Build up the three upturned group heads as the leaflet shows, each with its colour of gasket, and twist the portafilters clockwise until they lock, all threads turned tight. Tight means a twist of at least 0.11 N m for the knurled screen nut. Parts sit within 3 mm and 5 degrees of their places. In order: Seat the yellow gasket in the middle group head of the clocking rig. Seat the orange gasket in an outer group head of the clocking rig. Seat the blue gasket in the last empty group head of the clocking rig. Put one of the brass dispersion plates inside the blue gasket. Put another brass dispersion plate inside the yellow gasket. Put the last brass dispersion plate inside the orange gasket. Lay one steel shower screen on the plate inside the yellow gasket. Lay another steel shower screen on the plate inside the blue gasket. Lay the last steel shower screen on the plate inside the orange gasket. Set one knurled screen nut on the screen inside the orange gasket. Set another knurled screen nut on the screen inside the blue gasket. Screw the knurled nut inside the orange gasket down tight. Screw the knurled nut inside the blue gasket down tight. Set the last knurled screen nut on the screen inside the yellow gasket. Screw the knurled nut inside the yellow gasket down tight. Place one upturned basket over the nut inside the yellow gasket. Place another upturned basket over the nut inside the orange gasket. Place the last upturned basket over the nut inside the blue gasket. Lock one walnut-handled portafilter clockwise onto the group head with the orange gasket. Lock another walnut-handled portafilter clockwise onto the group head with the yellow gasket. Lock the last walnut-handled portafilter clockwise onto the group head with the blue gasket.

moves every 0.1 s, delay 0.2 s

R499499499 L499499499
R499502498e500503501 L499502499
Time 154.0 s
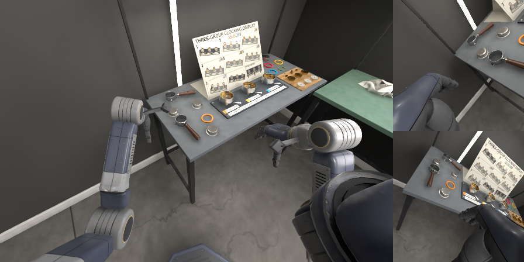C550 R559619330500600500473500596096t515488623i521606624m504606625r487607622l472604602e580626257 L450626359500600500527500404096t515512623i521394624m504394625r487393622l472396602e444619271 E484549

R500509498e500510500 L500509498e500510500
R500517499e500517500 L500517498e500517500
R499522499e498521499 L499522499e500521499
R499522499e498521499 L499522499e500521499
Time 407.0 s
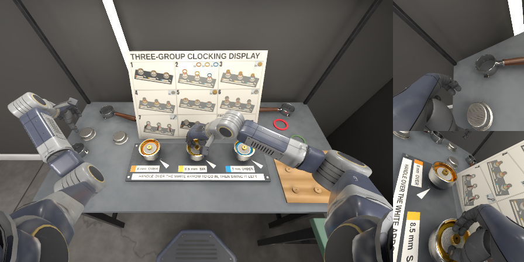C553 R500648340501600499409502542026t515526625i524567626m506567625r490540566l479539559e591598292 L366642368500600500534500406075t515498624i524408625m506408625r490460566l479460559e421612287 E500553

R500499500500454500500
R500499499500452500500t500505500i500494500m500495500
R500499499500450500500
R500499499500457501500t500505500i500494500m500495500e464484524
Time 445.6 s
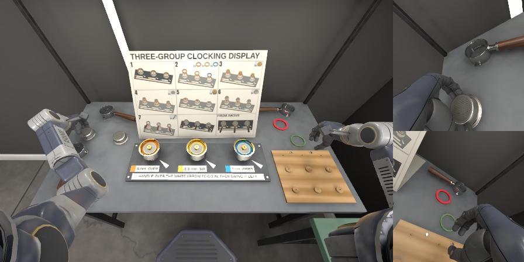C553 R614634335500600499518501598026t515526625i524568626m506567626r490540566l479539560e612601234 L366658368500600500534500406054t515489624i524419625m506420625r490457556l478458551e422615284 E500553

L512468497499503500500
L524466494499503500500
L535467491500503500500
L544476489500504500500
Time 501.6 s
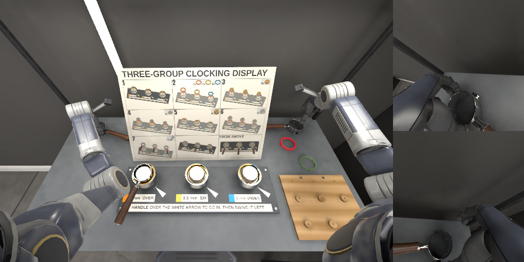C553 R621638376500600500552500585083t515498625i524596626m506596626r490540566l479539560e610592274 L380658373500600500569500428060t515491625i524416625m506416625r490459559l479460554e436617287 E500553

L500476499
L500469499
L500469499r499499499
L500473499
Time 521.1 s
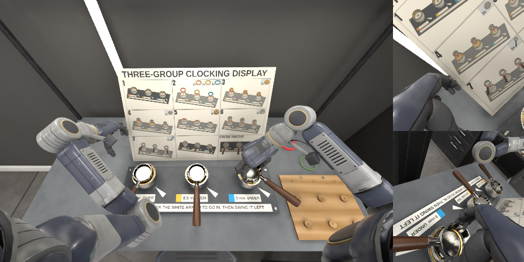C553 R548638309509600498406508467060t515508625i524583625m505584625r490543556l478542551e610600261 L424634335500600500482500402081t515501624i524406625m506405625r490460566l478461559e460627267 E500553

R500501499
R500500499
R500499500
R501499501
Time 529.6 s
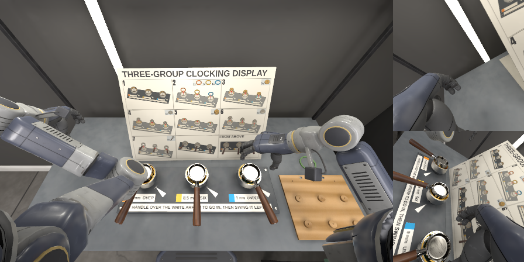C553 R549623310500600499411500545080t515499625i524594625m507594625r490540566l478539559e610605243 L394615336500600500517500401081t515501624i524405625m506405625r490460566l478461559e449614292 E500553

hold
hold
hold
hold
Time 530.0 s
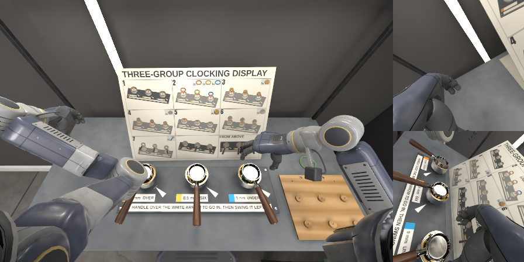C553 R549623310500600499411500545080t515499625i524594625m507594625r490540566l478539559e610605243 L394615336500600500517500401081t515501624i524405625m506405625r490460566l478461559e449614292 E500553

hold
hold
hold
hold
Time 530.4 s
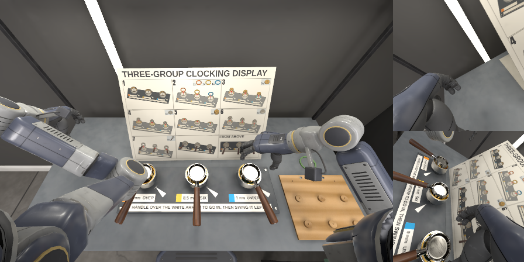C553 R549623310500600499411500545080t515499625i524594625m507594625r490540566l478539559e610605243 L394615336500600500517500401081t515501624i524405625m506405625r490460566l478461559e449614292 E500553

done
